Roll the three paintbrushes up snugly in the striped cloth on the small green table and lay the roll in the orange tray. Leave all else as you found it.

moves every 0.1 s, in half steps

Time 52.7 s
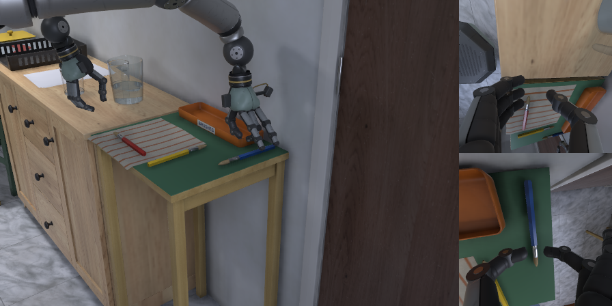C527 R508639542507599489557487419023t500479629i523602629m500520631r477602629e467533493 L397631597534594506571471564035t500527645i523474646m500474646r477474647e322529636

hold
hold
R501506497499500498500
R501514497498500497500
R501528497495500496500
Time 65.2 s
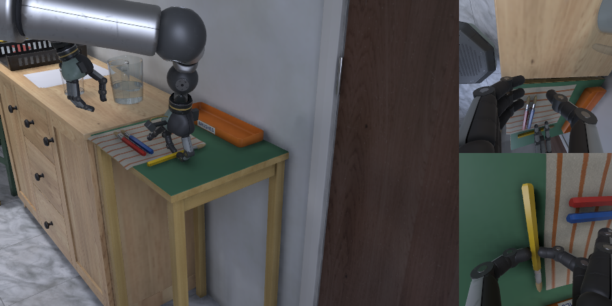C527 R462652545487598516438480576008t500485628i523599633m500511630r477595636e474552465 L397631597534594506571471564035t500527645i523474646m500474646r477474647e322529636

Rt500504498i500497502m500492496r500501499
Rt500505498i500498502m500491496r500501499
Ri500495503m500490495r500501500
Rt500506497i500494504r500501500
Rt500507497i500494504m500489494r500499500
R499496498t500506497i500493504r500497502
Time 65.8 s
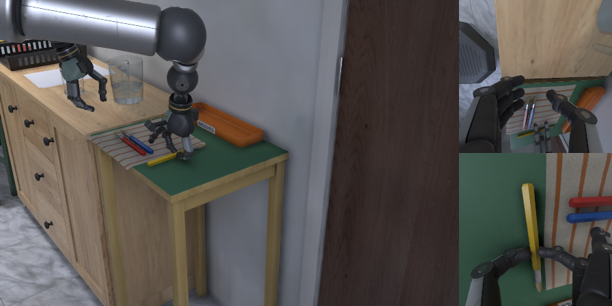C527 R462652545487598516438480576007t500486628i523590638m500511631r477593637e474552465 L397631597534594506571471564035t500527645i523474646m500474646r477474647e322529636

R499492498t500505498i500493504m500490494r500497502
R499480498i500493504r500499500
R497466499t500504498i500493503m500492495
R494460501499494498500t500503499i500494503m500493496
R486458504499484498500
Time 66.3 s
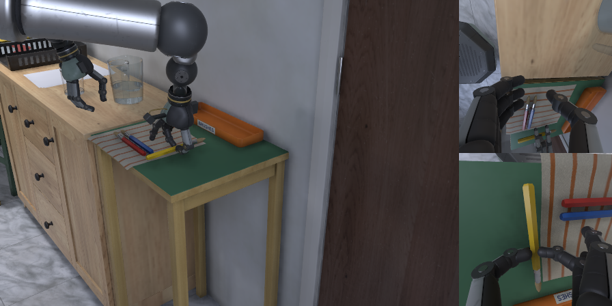C527 R461646545487598515437480575007t500486628i523580644m500511631r477585643e475549465 L397631597533594506571471564035t500527645i523474646m500474646r477474647e322529636

R479464512501472497500t500502499i500499501m500494496
R472474515501462497500i500501499m500494497r500506496
R463486520499452498500t500502499i500503498m500495497r500507496e493482546
R460496522498446497500i500504498r500507495e489482556
R456500524500444496500i500504498r500506496
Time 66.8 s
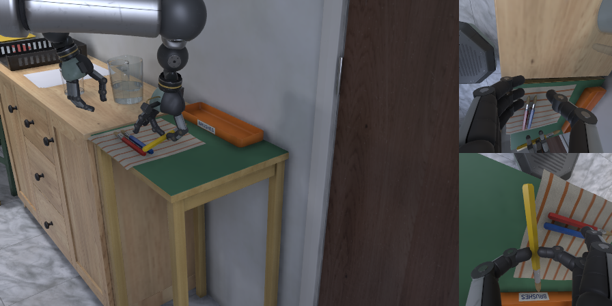C527 R453640550485598510413482546007t500485629i523581643m500510631r477589640e474544474 L397631597533594506571471564035t500527645i523474646m500474646r477474647e322529636

R456500524500444496500i500503498
R456500524499442498500i500503499r500499500
R456500524499442498500r500501499
R455500523500442496500r500501499
R455498523500442496500r500498501
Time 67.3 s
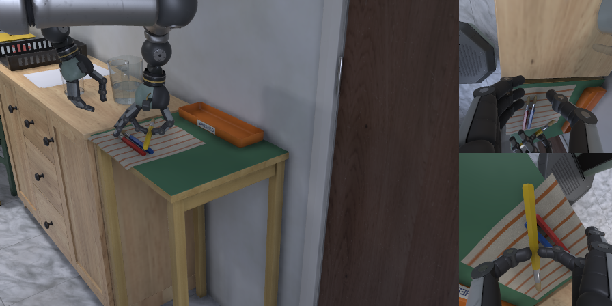C527 R442641557485599500401485493007t500485629i523586642m500510631r477592638e468541490 L397631597533594506571471564035t500527645i523474646m500474646r477474647e322529636

R457498522500444496500
R460500522501446497500e468480559
R461500521501450497500i500501499r500497502e468484555
R469498514501458497500
R476500507501470497500
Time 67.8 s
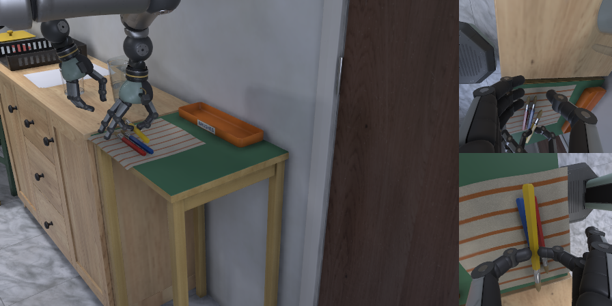C527 R431641563489599494416487447007t500485629i523586641m500510631r477587641e461537504 L397631597534594506571471564035t500527645i523474646m500474646r477474647e322529636

R487500506500482500500
R492498502500492500500
hold
hold
hold
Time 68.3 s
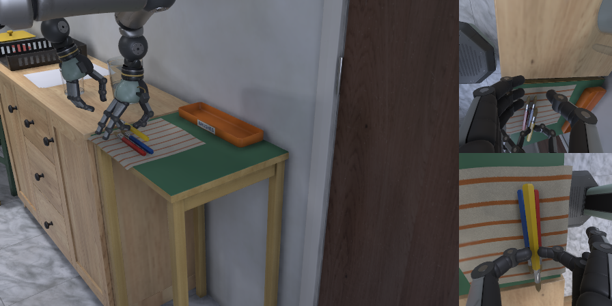C527 R429641564490599493420488441007t500485629i523586641m500510631r477587641e459537507 L397631597534594506571471564035t500527645i523474646m500474646r477474647e322529636

R501504497
R501510497
R501518497
R499520498
R498522497
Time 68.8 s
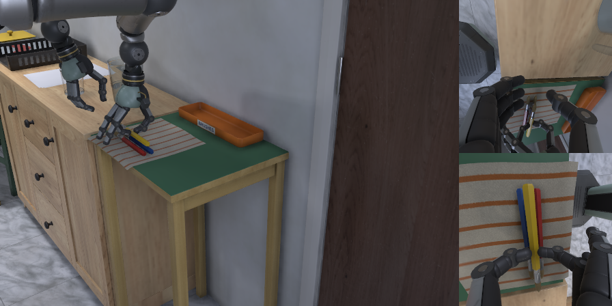C527 R430645564490599493420488441007t500485629i523586641m500510631r477587641e458539507 L397631597534594506571471564035t500527645i523474646m500474646r477474647e322529636

R498520497
R499514498
R501506497500498500500t500501500i500499500m500496498
R501502497i500499500m500499499
Rt500499500i500501500m500501500
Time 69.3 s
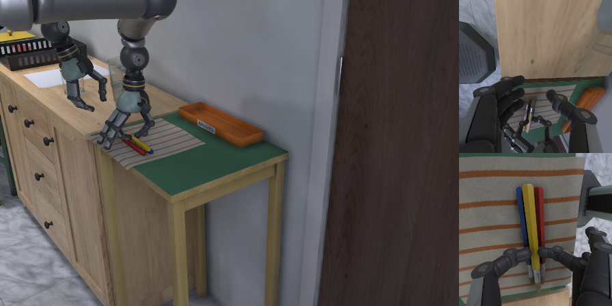C527 R430648564490599492421488440008t500485629i523585641m500511631r477587641e458542508 L397631597534594506571471564035t500527645i523474646m500474646r477474647e322529636

Ri500501500
Rt500499500m500501500
Rt500498500m500502500
Rt500496500i500506496m500505500r500506496
Ri500511493m500505500r500511493
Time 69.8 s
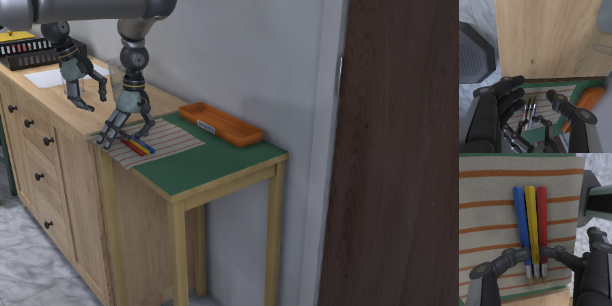C527 R430648564490599492421488440014t500482629i523590639m500514631r477589639e458542508 L397631597534594506571471564035t500527645i523474646m500474646r477474647e322529636

Rt500498500i500512491r500512491
Ri500509493r500510492
hold
Ri500503498r500504497
Ri500504496r500502498
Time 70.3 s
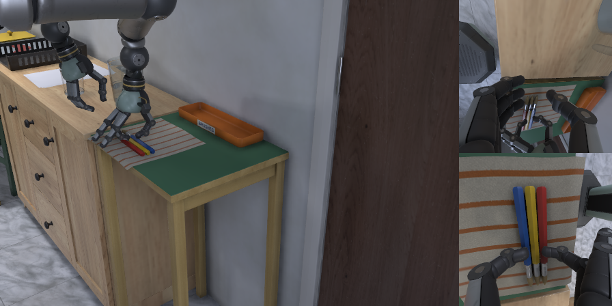C527 R430648564490599492421488440018t500481629i523599632m500517631r477602630e458542508 L397631597534594506571471564035t500527645i523474646m500474646r477474647e322529636

R498496497r500501499
R499492498i500503497
R501484497r500503497
R501476497
R502470499
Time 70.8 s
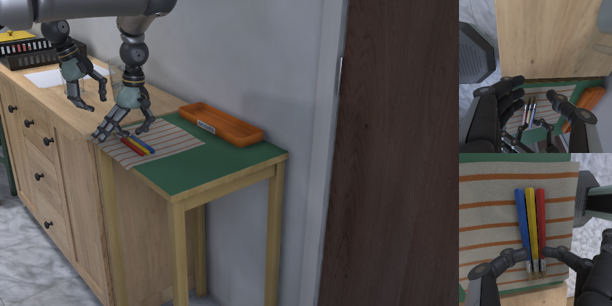C527 R430644564490599493421488440018t500481629i523602629m500517631r477600632e458540508 L397631597534594506571471564035t500527645i523474646m500474646r477474647e322529636

R502468499
R502470499
R501478497
R499488498
hold
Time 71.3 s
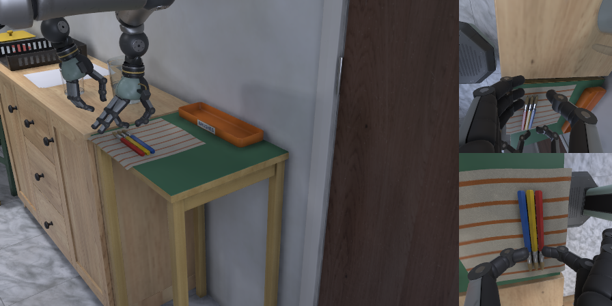C527 R430639565490599492421488440018t500481629i523602629m500517631r477600632e459536507 L397631597534594506571471564035t500527645i523474646m500474646r477474647e322529636

hold
R501498497
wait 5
Rt500498503i500499501m500502502r500503498
Rt500487512i500493506m500514511r500496503
Rt500468518i500482512m500535517r500487509
Rt500454514i500476515m500544514r500479514
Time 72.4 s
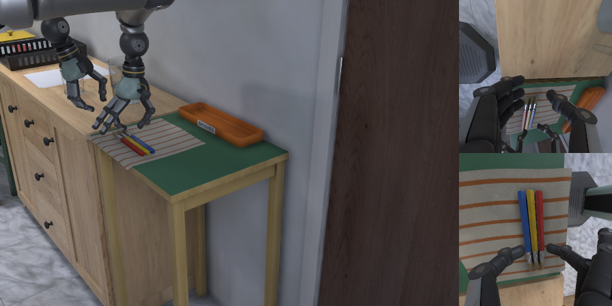C527 R430639565490599492421488440044t500469640i523595635m500531643r477596635e459536507 L397631597534594506571471564035t500527645i523474646m500474646r477474647e322529636

Rt500456505i500479512m500538505r500478512
Rt500471499
Rt500484497m500513498
Rt500494498
Ri500499500
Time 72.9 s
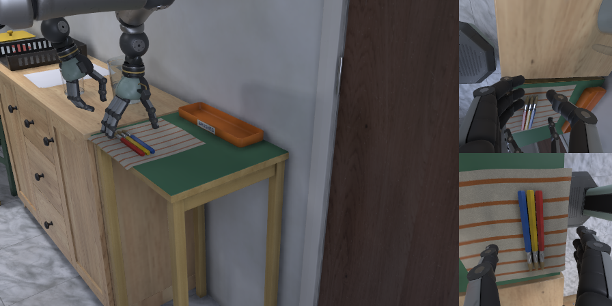C527 R430639565490599492421488440126t500425645i523575647m500573647r477574646e459536507 L397631597534594506571471564035t500527645i523474646m500474646r477474647e322529636

R501498495502500499500t500502499i500496500m500497499r500496500
R500498493503500498500t500506500i500493500m500492500r500493500 L500500493
R498500489505500497500t500509500i500491500m500490500r500491500 L500502488502500499500
R497500483507500496500t500510500i500490500m500490500r500490500 L502502485
R496502479509502492500t500509500i500490500m500490500r500490500 L503504482502500496500
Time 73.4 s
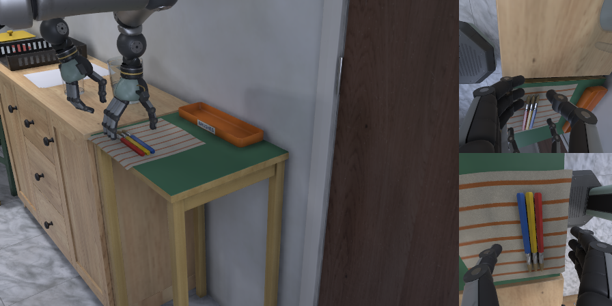C527 R430639563493600496421492440110t500434646i523564647m500562647r477564647e461536504 L397632595534594506571470563035t500527645i523474646m500474646r477474647e324529636

R498502478511502491500t500508499i500490499m500490499r500489499 L504506479504500495500
R496502474511500491500t500506499i500490499m500490499r500489499 L502508476
R496500474513500490500t500506500i500490500m500490500r500489500 L503508475502500496500
R496502474514502492500t500507500i500489500m500489500r500489501 L503506475504500495500
R496502474512502493500t500508500i500489500m500489500r500489501 L502506476
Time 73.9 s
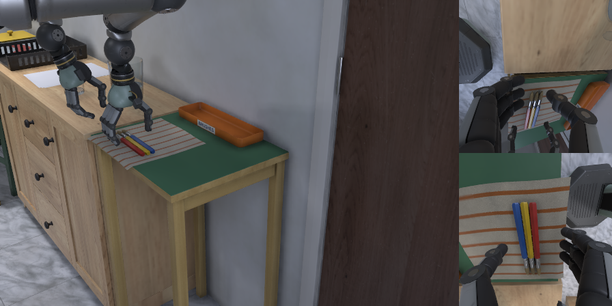C527 R429640557501600507420505441085t500444645i523548647m500547647r477547647e465536497 L398634589538592509570465562035t500527645i523474646m500474646r477474647e330532636

R496502474511502491500t500509500i500488500m500488500r500488500e511496484 L504508476502500496500
R496502474513500490500t500510500i500488500m500488500r500488500 L504508476504498495500
R496502474513500490500t500510500i500488500m500488500r500489500 L502508476
R496502474514500492500t500510500i500490500m500495500r500495500 L503508475502500496500
R496502474513502490500t500509500i500495500m500495500r500495500 L504508476504500495500e534510494
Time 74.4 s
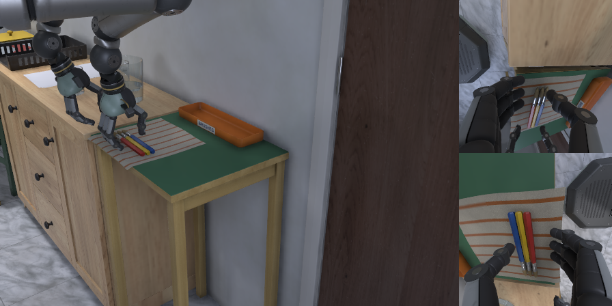C527 R428641552509598517420518442058t500455645i523532647m500531647r477532647e468536492 L399636584540591511569462562035t500527645i523474646m500474646r477474647e338535635

R496502474511502491500t500510500i500496500r500496500 L503508477e539504491
R496502474511500491500t500511500i500498500m500497500 L503506477503500498500
R496502474513500490500t500503499i500497499m500498499r500497499 L504506476504500495500
R496502474513502490500t500513497i500492498m500492498r500492498 L503508475
R494502475513502490500t500503500i500500501m500499500r500499500 L502508476502500496500
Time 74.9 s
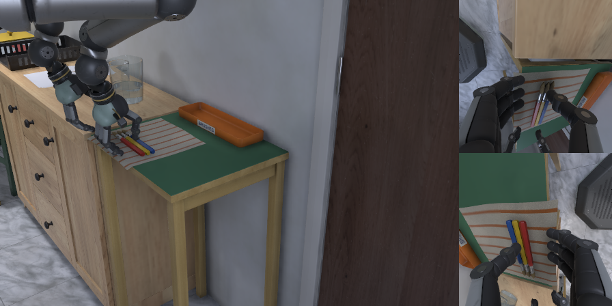C527 R428641545519594529422533447040t500468645i523525646m500526646r477526646e469538489 L400639578543589514567458561035t500527645i523474646m500474646r477474647e349538632

R494504475511500491500t500504499i500500501m500499500r500499500 L503508477504500495500
R494504475512500493500t500500501i500504501m500503501r500503501 L503508475
R497502476512502493500 L503506477502498496500
R496500479511502491500 L504504479502498496500
R495500484508500493500 L501504483503500498500
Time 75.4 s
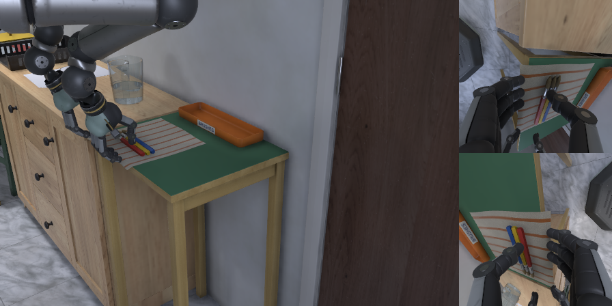C527 R427642539527588539425544452038t500471645i523527647m500527646r477527647e469542489 L401641572547587517565454560035t500527645i523474646m500474646r477474647e358542627

R497500490505500497500m500501500 L500502488
R499500494503500498500
L500500496
hold
hold
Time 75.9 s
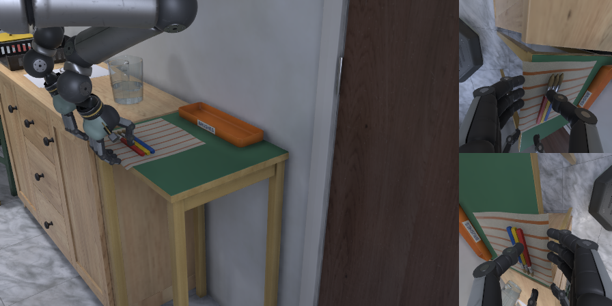C527 R427642538529587541426547453038t500471645i523528647m500527646r477527647e469543488 L401642571547587517565453560035t500527645i523474646m500474646r477474647e362543625

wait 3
R496498498
L499498498
R497500499
hold
hold
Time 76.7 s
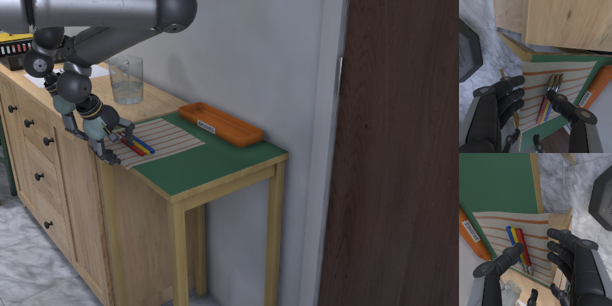C527 R427643538529587541426547453038t500471645i523528647m500527646r477527647e469543489 L401642571547587517565453560035t500527645i523474646m500474646r477474647e362543625

R498506497502502496500 L496506498504498495500
R494514494506504491500 L495516496508498490500t500502500i500499500m500498500r500498500
R494522494511504487500 L492524495511498487500
R494528494511504484500e457546564 L491526494511496484500e503586477
R492530495511504484500e439538584 L493526492511496484500i500499500e474618481
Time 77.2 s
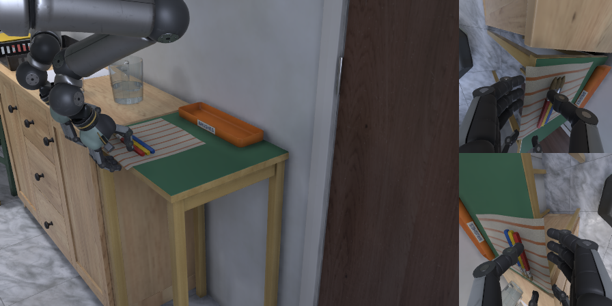C527 R426647537537581545429556458038t500471645i523528647m500527646r477527647e463551498 L400647570554580524559443557039t500529645i523473646m500472646r477472647e364555622

R493528500511502487500e419506605 L498528497511496487500e479582485
R500524504510502489500e416480605 L501524502510498489500e512520486
R511514510505502492500e453474557 L509514504e549474480
R514504508t500501500i500498500m500498500r500499500 L512504504t500498500i500502500m500502500r500502500e558452479
R511496503t500504500m500499500r500498500 L512496504502500499500i500501500m500501500e537460487
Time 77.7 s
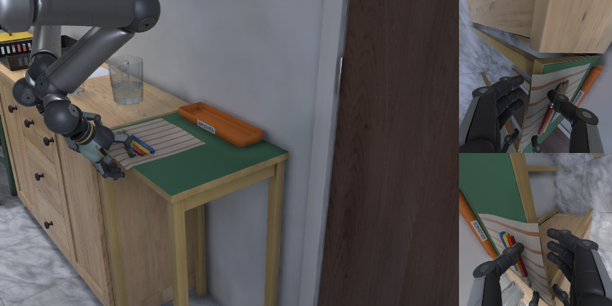C527 R428653539544574550434565462038t500471645i523527647m500527646r477527647e449549517 L402652572560574530553435554039t500529645i523473646m500472646r477472647e368561617

R504492500t500501500i500499500m500500501r500499500 L505492501t500500501i500500501m500499500r500501500e511484498
R496490498t500503500i500497500m500497500r500497500 L498490497t500497500i500503500m500502500r500503500e486504508
R493490497502500499500t500503500m500498500r500498500 L494490494t500495500i500505500m500504501r500505500e469516514
R491492496t500501500i500499500m500499500r500499500 L494490494i500506500r500505500e467518515
R492492495500500500500t500503500i500497500m500497500r500497500 L496490493t500495500i500505500m500504500r500505500e470516511
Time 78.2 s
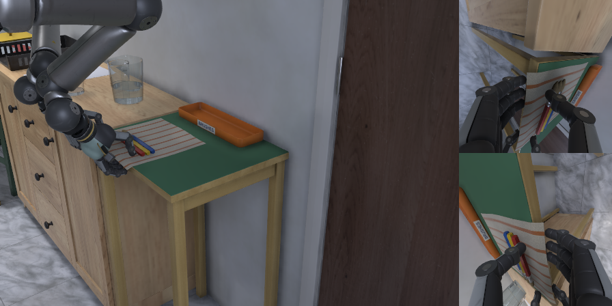C527 R428651539544574550434565463032t500475645i523524647m500525647r477524647e449548517 L402650572560574530553435554031t500525645i523477647m500476647r477477647e363563620

R494494494t500505500i500495500m500495500r500495500 L496492493t500495500i500504500m500506500r500504500e474514507
R494494494i500495500m500495500r500495500e491494508 L496492493t500497499i500501499m500502499r500502499e476510507
R494494494t500505500i500495500m500495500r500495500e483488518 L496492493t500499500i500501500m500501500r500501500e478510506
R493496497t500504500i500495500m500495500r500496500e481486519 L496494493t500497500i500504500m500503500r500504500e483510503
R495496496t500504499i500498499m500498499r500498499e487490513 L496496493t500499500i500500501m500501500r500501500e491506501
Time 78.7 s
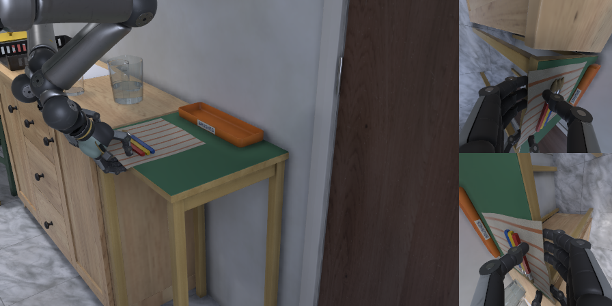C527 R427650539544574550434565463020t500481645i523518647m500519647r477518647e445547521 L401649571560574530553435554023t500521645i523481647m500480647r477481647e355567622

Rt500501500i500499500m500499500r500499500e492494507 Lt500494498i500503499m500504499r500503499e498502497
Rt500501500i500499500m500499500 Lt500499500i500502500m500502500r500502500
Rt500505498i500497499m500497499r500497499 Lt500499500i500501500m500501500r500501500
Rt500499500i500499500m500499500r500500501 Lt500496499i500503500m500502500r500502500
Rt500502500i500497500m500497500r500497500 Lt500500501i500502500m500501500r500501500
Rt500502501i500496500m500496500r500496500 Lt500497501i500505500m500504500r500504500
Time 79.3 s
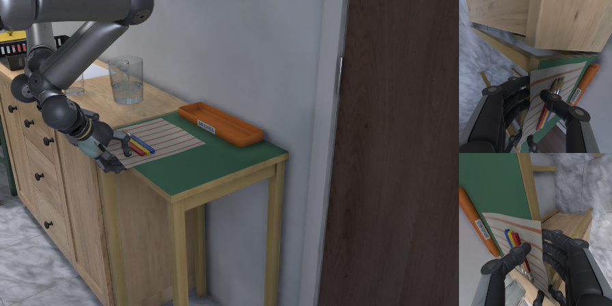C527 R427650538544574550434565463015t500483644i523515646m500516646r477516647e444546522 L401649571560574530553435554015t500516644i523485646m500483646r477485646e355568622

Rt500503501i500496500m500496500r500495500 Lt500497501i500505500m500504500r500504500
Rt500504500i500496500m500496500r500495500 Lt500496500i500505500m500504500r500504500
Rt500504500i500496500m500496500r500495500 Lt500495500i500505500m500504500r500504500
Rt500505500i500496500m500496500r500495500 Lt500495500i500505500m500504500r500504500
Rt500504500i500495500m500496500r500499500 Lt500495500i500502500m500504500r500504500
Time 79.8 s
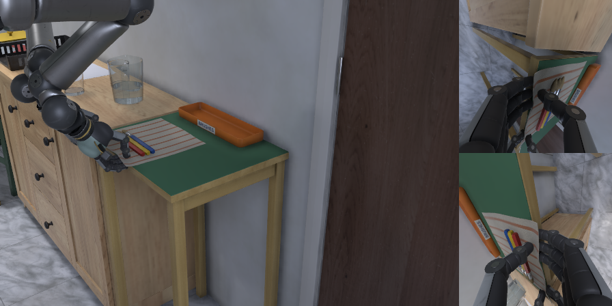C527 R427650538544574550434565463004t500488645i523510647m500510646r477510647e444546522 L401649571560574530553435554005t500512645i523491647m500489646r477490646e355568622

Rt500504500i500501500m500496500r500500499 Lt500495500i500500499m500504500r500504500
Rt500505500i500501500m500501500 Lt500495500m500504500r500504500
Rm500501500r500501500 Lt500495500m500505500r500499500
Rt500505500 Lt500494500r500499500
Rt500505500 L502498499500498500500t500493499m500507499
Rt500502499i500499499m500498499r500499500 Lt500494497i500501500m500505498r500503499
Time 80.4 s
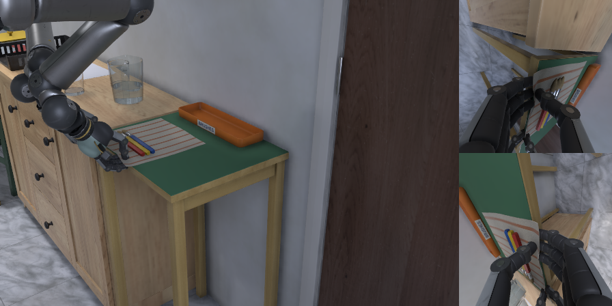C527 R427649538544574550434565463000t500494645i523510647m500511647r477510647e444546522 L401649571560574530553435554000t500507647i523491646m500490648r477491647e354569622

Rt500506497i500496499m500495498r500496499 Lt500492496i500503500m500507498r500506499
R498500497i500495499m500494498 L501498497m500507497
Lt500492496
Li500502499
L502496499500500500500
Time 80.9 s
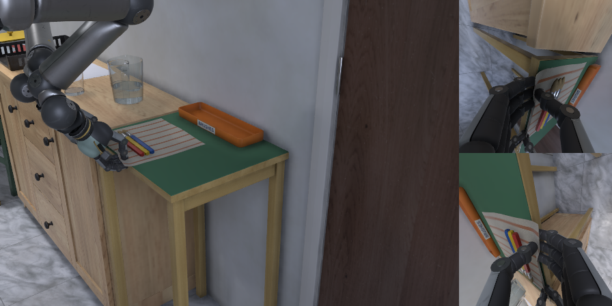C527 R427649538544574550434565463000t500495645i523509647m500511647r477508646e444546522 L401649570560574530553435555000t500507646i523493646m500490648r477492647e353569622

R502496499497500502500 L503494498498502504500
R503492501492498507500 L506490499495502508500
R507484503487498510500e566442443 L510482501494502513500e484496508
R510476508482498513500e579440422 L515476505491502520500e492484510
R517470516478496518500e576440409 L520472509491504527500e519444512
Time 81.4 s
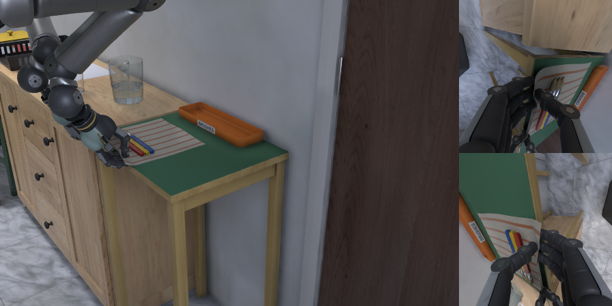C527 R427647539538582542429556456000t500495645i523511648m500511647r477508646e456536511 L402646571552582525560444557000t500507646i523488647m500490648r477496646e353566624

R521470520476494519500e562446413 L524470513490504530500e527420514
R527470526474494518500e543450432 L527472517489504532500t500492496m500508497e526414512
R523478523472496519500t500506497m500494498e522460456 L527478517489504532500t500491496i500502499m500509497r500501499e524424504
R526482524472498519500t500507497i500498499m500493498r500499499 L529484520489502532500t500490495r500502499e523436500
R529490525474498518500r500498499 L530492522488502531500t500489495i500502500m500510497e524444493
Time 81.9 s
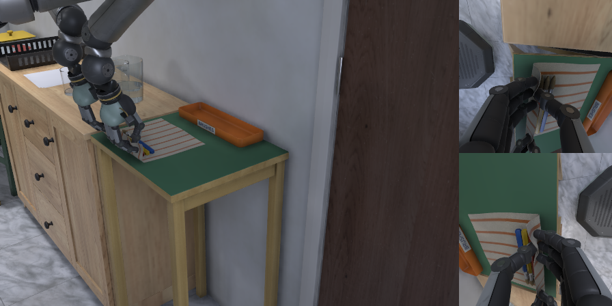C527 R433642544522595523424532444000t500495645i523506646m500511647r477507646e465524496 L409641576529594516574467559000t500506646i523494645m500489648r477497645e360545626

R530498526477498516500t500508496i500498499m500492497 L532498522488502526500e521456492
R532502525480498517500t500508496 L532502522487500524500t500488494i500502499m500511496r500502499
R527506521483500518500t500509495i500498499m500491497r500498499 L529506520486500520500t500488494i500502499
R522508517487500517500t500510495i500498499 L524508516489500516500t500487493i500502499m500513495r500502499
R516510514491500512500m500490496r500498499 L517508513491500512500t500486493r500502499
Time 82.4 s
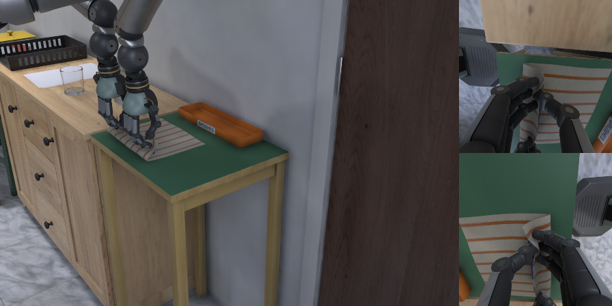C527 R442643551504600503421505439000t500497644i523503645m500512648r477504644e465524496 L418642582505600504579494561000t500505645i523497644m500488648r477499645e365540624

R512506509494500509500 L512506509494500509500t500487493
R509504504t500503497i500502500m500493497r500502500 L506504506496500505500t500494496i500498500m500509496r500497500
R507502503t500497500i500504502m500495499r500503502 L505502504t500500499i500497502m500507497r500495502
R504500502t500490501i500509502m500500499r500508502 L505500504t500508500i500493502m500502498r500490502
R504498502t500493501i500505502m500497499r500504502 L504500502t500505501i500496502m500505498r500494502
